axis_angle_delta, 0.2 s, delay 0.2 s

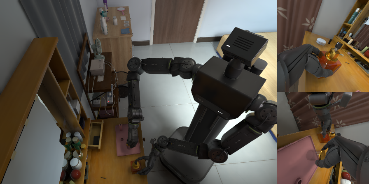R 496 -255 819, 43 -20 -88, 41 91 -1, 20, tips 13 16 105, 13 61 106, 6 37 62, -9 34 55, -18 33 50. L 549 -132 791, 72 -57 -41, -62 -78 0, 53, tips 16 -9 105, 16 -76 107, 5 -74 105, -10 -74 102, -23 -72 92. Base. Camera 771 92 1805, -47 -46 -75, -70 72 0

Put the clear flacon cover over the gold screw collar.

right position: 2.7 5.1 8.0; rotation: 0.01 0.04 1.00 15.5; gripper: 0.4; thumb: 0.1 2.0 -0.5; index: 0.2 -1.9 -0.5; middle: 0.0 0.0 -0.4; ring: 0.0 0.0 -0.3; little: 0.1 0.0 -0.3
left position: 0.0 0.1 -0.1; rotation: 0.89 -0.36 0.29 0.2; gripper: 3.8; thumb: -0.4 -2.7 -0.5; index: 0.0 0.7 0.1; middle: 0.0 1.1 -0.2; ring: 0.0 0.3 0.0; little: -0.1 -0.1 0.0
